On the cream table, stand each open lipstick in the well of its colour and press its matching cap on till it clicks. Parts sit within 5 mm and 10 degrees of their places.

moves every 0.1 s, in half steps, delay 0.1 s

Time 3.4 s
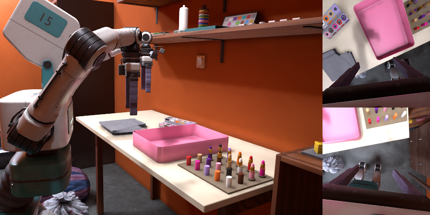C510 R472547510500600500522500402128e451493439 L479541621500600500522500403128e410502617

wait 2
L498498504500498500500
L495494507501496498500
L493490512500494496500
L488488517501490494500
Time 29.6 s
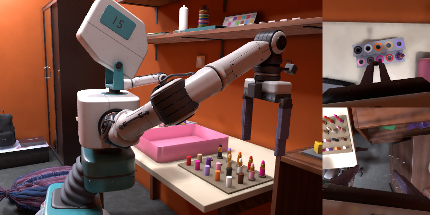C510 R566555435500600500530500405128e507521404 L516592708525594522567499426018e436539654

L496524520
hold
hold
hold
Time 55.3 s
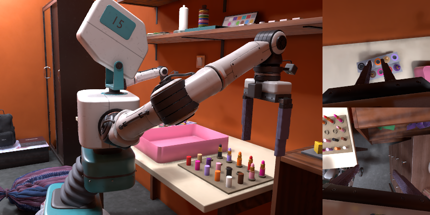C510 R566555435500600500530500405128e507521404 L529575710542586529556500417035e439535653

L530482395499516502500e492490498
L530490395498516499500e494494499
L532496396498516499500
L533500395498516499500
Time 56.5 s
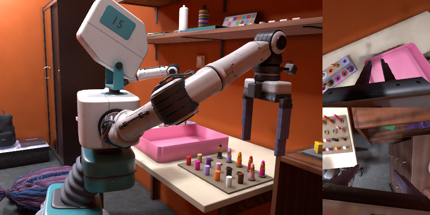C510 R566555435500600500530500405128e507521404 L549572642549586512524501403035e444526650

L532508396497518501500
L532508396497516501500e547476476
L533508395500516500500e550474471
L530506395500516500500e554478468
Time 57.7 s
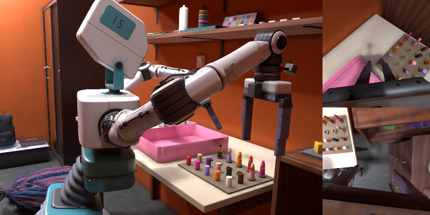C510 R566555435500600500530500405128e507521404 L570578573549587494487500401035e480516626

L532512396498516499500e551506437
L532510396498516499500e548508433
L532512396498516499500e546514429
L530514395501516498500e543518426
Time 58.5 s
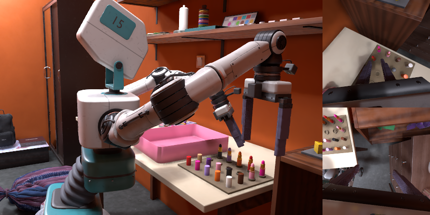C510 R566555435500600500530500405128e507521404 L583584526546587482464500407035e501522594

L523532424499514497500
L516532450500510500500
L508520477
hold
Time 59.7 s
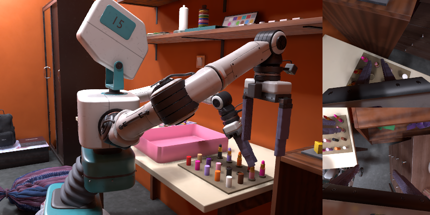C510 R566555435500600500530500405128e507521404 L588597509544587477454500411035e507533579

L500536500e504516500
L500518500
L500506500
hold
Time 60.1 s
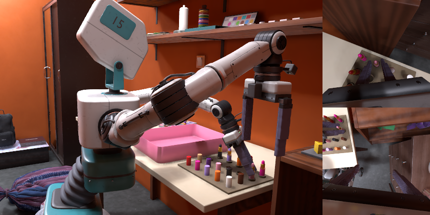C510 R566555435500600500530500405128e507521404 L588604509544587477454500411035e507536579

L500500500500500500465
hold
hold
hold
hold
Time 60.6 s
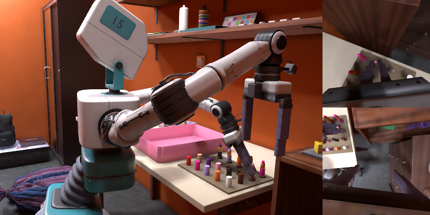C510 R566555435500600500530500405128e507521404 L588605509545587477454500411019e507536579

hold
L500496500
L499476502500498500500
L498450508500496500500
L489432528500494500500
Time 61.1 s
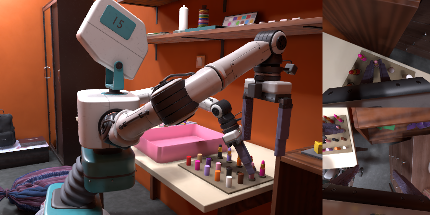C510 R567555435500600500530500405128e507521404 L588602509545587477454500411018e507535579

L480426553500492500500e480446548
L472438576500492500500e473444570
L465454588499492502500
L463470596501492503500
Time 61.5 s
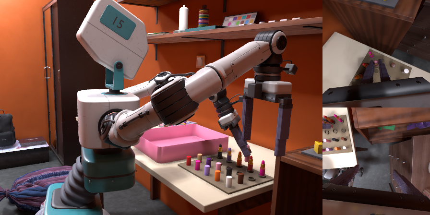C510 R566555435500600500530500405128e507521404 L584588519547586480459501409018e503524589

L461478600501490503500
L461484600501490503500e455478582
L463486601500492500500e450480580
L462492602502492501500e448490579
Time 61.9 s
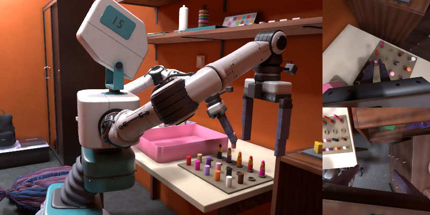C510 R566555435500600500530500405128e507521404 L576582541547586483466500406018e494518608

L460494601501492503500e445498575
L461496600501492503500e443502571
L463498601500490500500e440506568
L462498602500490500500e436508563
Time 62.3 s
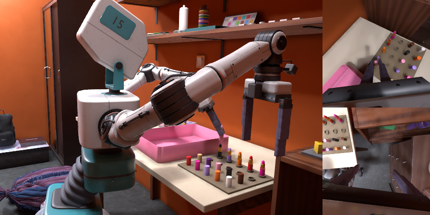C510 R566555435500600500530500405128e507521404 L568580563548587486471500404018e482517625

L460498601502492501500e433512559
L461500600501492503500e434518555
L461498600501490503500e432520549
L461498600502490501500e430522544
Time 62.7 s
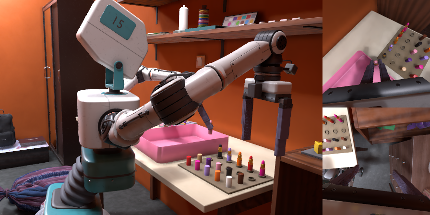C510 R566555435500600500530500405128e507521404 L559580585549586489478500402018e467520639

L462498602502492501500e430526541
L463498601500492500500e431528535
L461498600500490500500
L461498600502490501500
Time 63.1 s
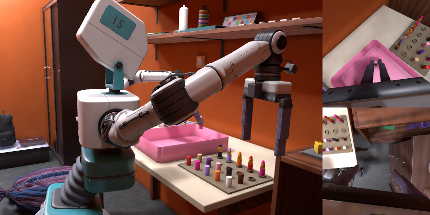C510 R566555435500600500530500405128e507521404 L551579608550586492484500401018e451526648

L462498602502490501500
L462498602500490500500
L460498601500492500500e446528511
L461498600502492501500e451522507
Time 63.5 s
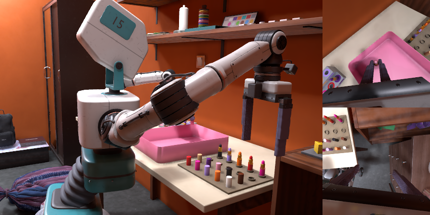C510 R566555435500600500530500405128e507521404 L542579630550586496492500400018e437535653

L461498600502490501500
L462498602502490501500
L462498602500490500500
L461498600500490500500
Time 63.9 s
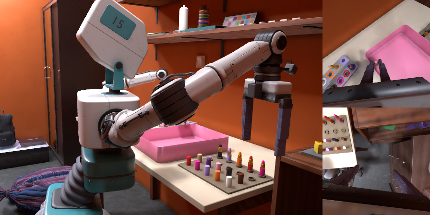C510 R566555435500600500530500405128e507521404 L534578652550586499498500400018e427540655

L461498600502492501500
L463496601502492501500
L463498601502490501500
L460498601502490501500
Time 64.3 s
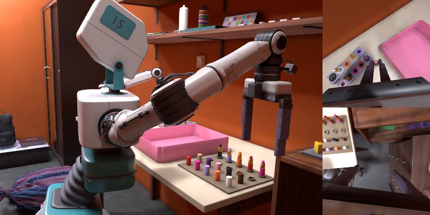C510 R566555435500600500530500405128e507521404 L525578674550586502504500400018e423544655

L460500601500490500500e498494499
L463502601500490500500e505488498
L463506601502490501500
L462518598502490501500
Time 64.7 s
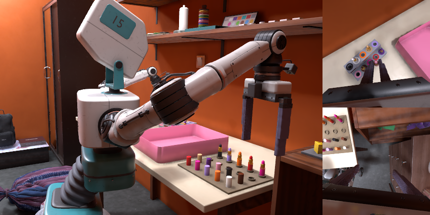C510 R566555435500600500530500405128e506521404 L517578697550586505511499401018e423543655

L464530594503490499500
L470552584503490499500
L477568567502492501500
L486568542502492501500
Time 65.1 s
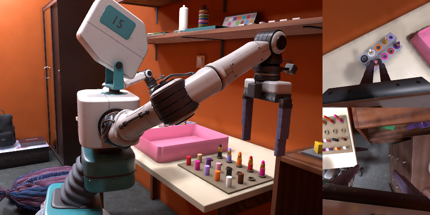C510 R566555435500600500530500405128e507521404 L509585717550586509518500402018e428543655

L493556521
L496532507
L498510499500498500500
L501500498
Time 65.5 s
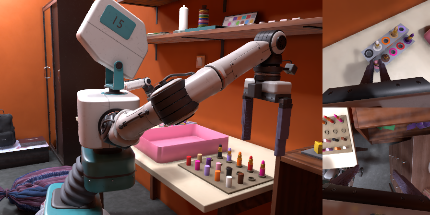C510 R566555435500600500530500405128e507521404 L507597723549587511521500402018e429546656

hold
L500502500
L500506500
L501514498
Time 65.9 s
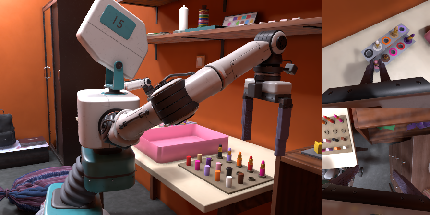C510 R566555435500600500530500405128e507521404 L507597723549587511522500402018e429546656

L501524498
L500530500
L500528500
L500522500
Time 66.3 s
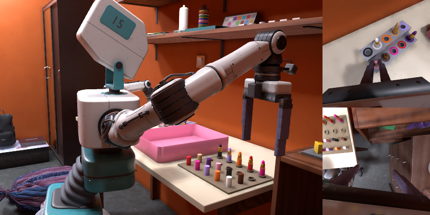C510 R566555435500600500530500405128e507521404 L507601723549587511522500402018e428547656

L500512500
hold
hold
L497500501500500500510
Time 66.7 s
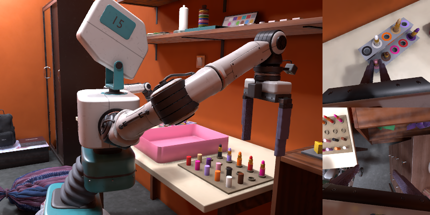C510 R566555435500600500530500405128e507521404 L507604723549586511522500402018e428548656

hold
hold
L500500500
L500488500
L500466500500496500500
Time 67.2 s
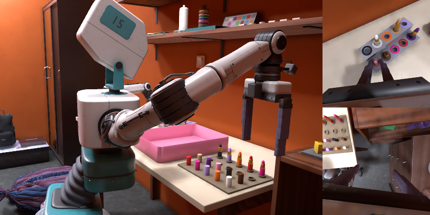C510 R566555435500600500530500405128e507521404 L507604723549586511522500402028e428548656

L505440491500492500500e497478501
L510420478500490500500
L519420458500490500507
L527438435499490502500
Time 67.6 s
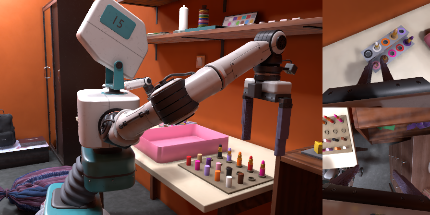C510 R566555435500600500530500405128e507521404 L508592721549586514527500404028e426545655

L536456417500490500500
L538470409500488500500
L537480407498488499500
L538486405498490499500
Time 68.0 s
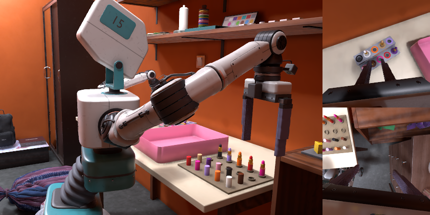C510 R566555435500600500530500405128e507521404 L515582704547586519535501406035e421545655

L539492403497490501500
L542496402497490501500e516482500
L541496404498488499500e519476499
L539498403498488499500
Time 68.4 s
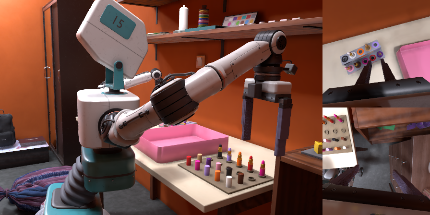C510 R566555435500600500530500405128e507521404 L523580683545587522543501410035e422544655

L539502403497490501500
L541504404498490499500
L538502405498490499500
L538502405500490500500e557458488
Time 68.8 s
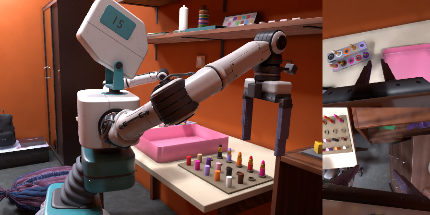C510 R566555435500600500530500405128e507521404 L532579662543586526551501414035e430538654

L539502403500488500500e564452483
L539502403498488499500e572456478
L539504403497490501500e574460472
L541504404497490501500e578462465
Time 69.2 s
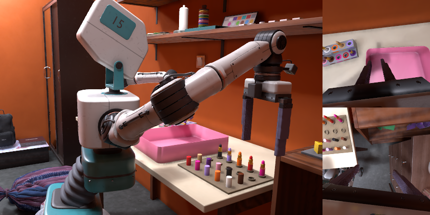C510 R566555435500600500530500405128e507521404 L541580640541586530558501419035e445529651

L540502406498488499500e580464457
L538504405498488499500e581466451
L538504405500490500500e581470444
L541504404500490500500e580476437
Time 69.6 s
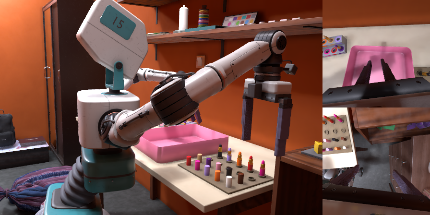C510 R566555435500600500530500405128e507521404 L549581619538587533565500424035e463520641

L541506404498490499500e579484431
L538508405498490499500e574488427
L538510405499490497500e570494422
L538512405501490498500e567500416
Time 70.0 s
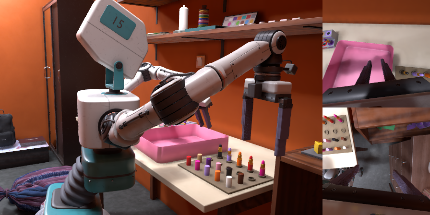C510 R566555435500600500530500405128e507521404 L558582598535587536571501430035e480516626

L539518407500490500500e562506411
L539522407498490499500
L533528420498490499500
L523530442499492497500
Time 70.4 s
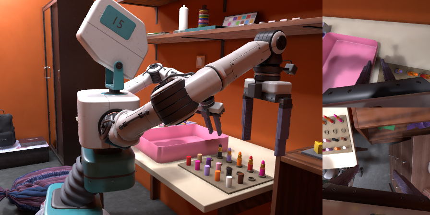C510 R566555435500600500530500405128e507521404 L566586577532587539577501436035e495517606

L514524466
L507512488500500500500
hold
hold
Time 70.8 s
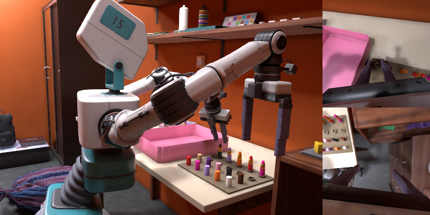C510 R566555435500600500530500405128e507521404 L570591569530586540579500439035e500521597

L499514502
L499530502
L499544502
L499550502e507516499
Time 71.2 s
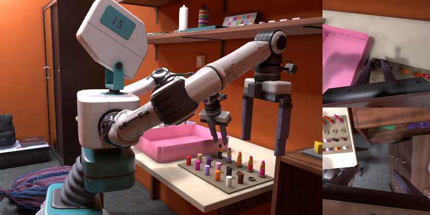C510 R566555435500600500530500405128e507521404 L570594569530587540579500439035e500523598

L500548500
L500536500
L500520500
hold
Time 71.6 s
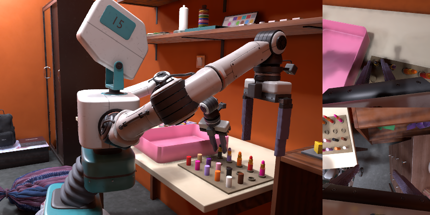C510 R566555435500600500530500405128e507521404 L570604569530587540579500439035e502526598

hold
L500498500500500500465
hold
hold
hold
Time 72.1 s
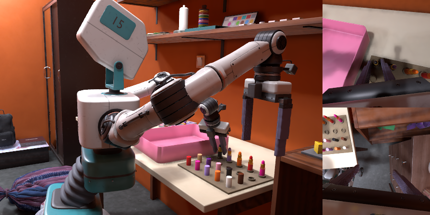C510 R566555435500600500530500405128e507521404 L570605569530587540579500439025e502527598

hold
hold
L500496500
L500476500
L498452504500498500500
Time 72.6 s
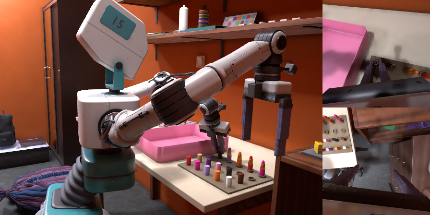C510 R566555435500600500530500405128e507521404 L570604569530587540579500439018e502527598

L493428517
L489412533500498500500e471454523
L482416554500496500500e463454539
L477430572e460464553
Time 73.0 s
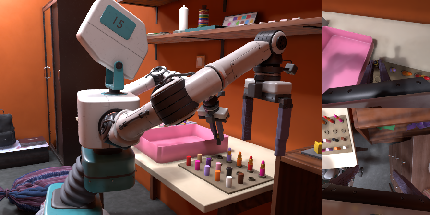C510 R566555435500600500530500405128e507521404 L568587574530586540580500440018e498520601

L474448584500498500500e454476564
L471458591500496500500e450482566
L468468596e449490568
L467476598502496501500e447496567
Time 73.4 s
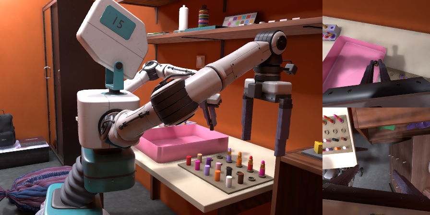C510 R566555435500600500530500405128e507521404 L562576593530586540581499442018e488514614

L468484601e446502562
L468488601e445506559
L468490601500496500500e444510556
L469494599e444514552
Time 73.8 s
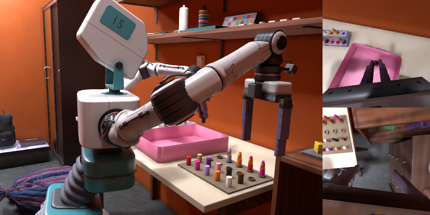C510 R566555435500600500530500405128e507521404 L555572615529586541582500443018e475514629

L469496599501496503500e445518547
L468496601e445520543
L468498601500496500500e444522540
L468498601e446522536
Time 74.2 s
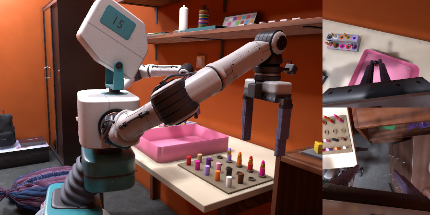C510 R566555435500600500530500405128e507521404 L548572637527587541584500445018e463518640

L468498601e449522531
L468498601502496501500
L468498601
L468498601
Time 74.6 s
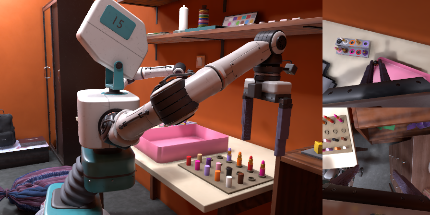C510 R566555435500600500530500405128e507521404 L541571660526587542585500447018e451523647

L468498601501496498500
L466498600e468516512
L466498600502496501500e473510508
L468496601e483512507
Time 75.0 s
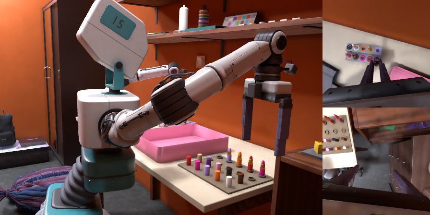C510 R566555435500600500530500405128e507521404 L533571682526587542586500449018e443528651

L468498601e490512506
L468498601501496498500e491510504
L469502599e498508504
L469508599502496501500
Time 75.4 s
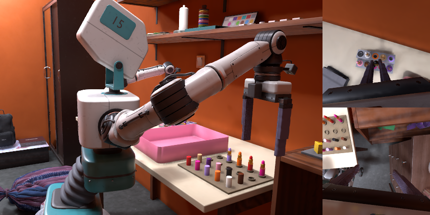C510 R566555435500600500530500405128e507521404 L526570704525587543587499451018e440531652

L469520599
L471532594503498499500
L474550581503496499500
L480566566
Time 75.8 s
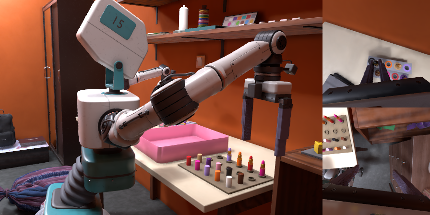C510 R566555435500600500530500405128e507521404 L519576725524587544588500452018e443533652

L490566540
L495556518
L500532504500498500500
hold
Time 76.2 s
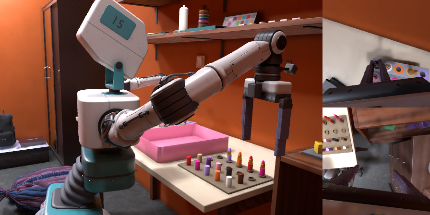C510 R566555435500600500530500405128e507521404 L517589733523587544588500453018e445539653

hold
hold
L501506498
L501514498
L500522500e494500499
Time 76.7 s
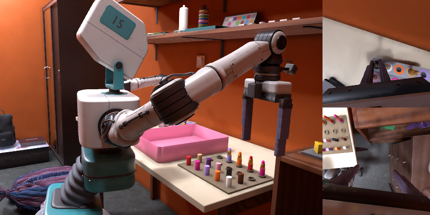C510 R566555435500600500530500405128e507521404 L517590733523587544589500454018e445540654

L497526501
L500524500
L500522500
hold
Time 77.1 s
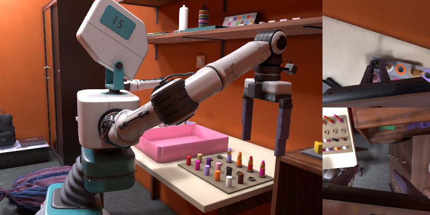C510 R566555435500600500530500405128e507521404 L517595733523587545589500454018e444540654

L500502500
hold
hold
L500500500500500500517
hold
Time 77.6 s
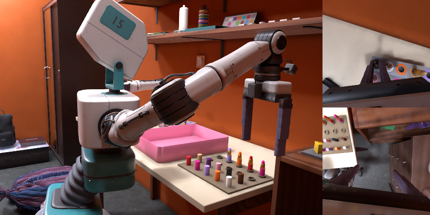C510 R566555435500600500530500405128e507521404 L517597733523587544589500454018e445541654

hold
hold
hold
hold
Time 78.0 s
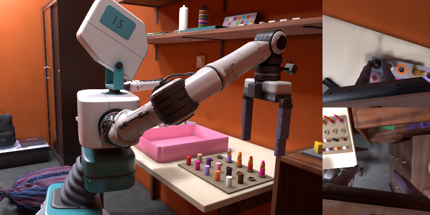C510 R566555435500600500530500405128e507521404 L517597733523587544589500454035e445541654

L501488498500502500500
L501464498500504500500
L503436490500504500500
L508414473500506500500
